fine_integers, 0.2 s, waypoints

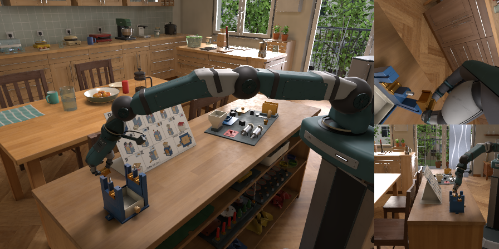R 818 -190 981, -2 -46 -89, 88 41 -23, 9, tips 15 30 124, 16 63 126, 7 44 63. Base. Camera 781 582 1474, -28 -86 -42, -95 31 1
81812,-18954,98106,14744,24456,-6092,893,1531,2964,12414,1600,6264,12567,666,4449,6350,0,0,0

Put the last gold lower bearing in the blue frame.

81761,-18946,98089,14746,24472,-6101,0,1593,4018,12162,1738,5192,12237,665,4450,6340,0,0,-2
